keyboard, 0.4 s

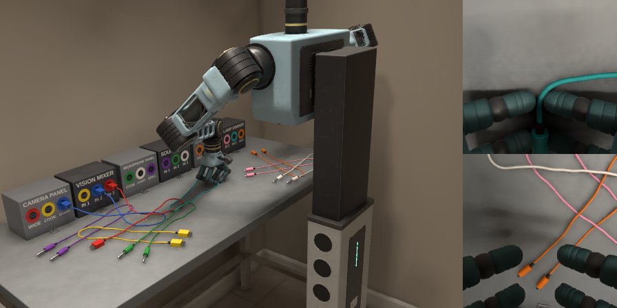R 198 501 1751, 0 100 0, -42 0 -91, 24, tips 19 -20 109, 19 20 109, -19 20 109, -19 -20 109. L -87 648 1510, 0 100 0, -68 0 -73, 5, tips 19 10 109, 19 -11 109, -19 -13 109, -19 13 109. Base. Camera 641, -1 33 94, 100 4 0

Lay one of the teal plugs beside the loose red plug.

L> x5 thumb 0 -4 -1 index 0 5 -2 middle 0 1 -1 ring 0 -1 -1
